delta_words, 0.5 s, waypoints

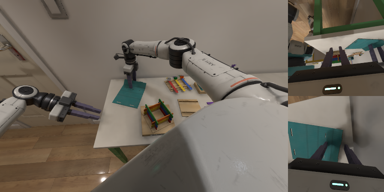R -84 469 549, -1 100 1, 27 -1 96, 72. L -237 427 256, 79 62 6, -7 0 100, 26. Base. Head -35 48. Camera 487, 0 74 67, 100 0 0

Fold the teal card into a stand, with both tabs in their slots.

R down 10 away 1 tipaway 0 close 10 L right 0 B500500500
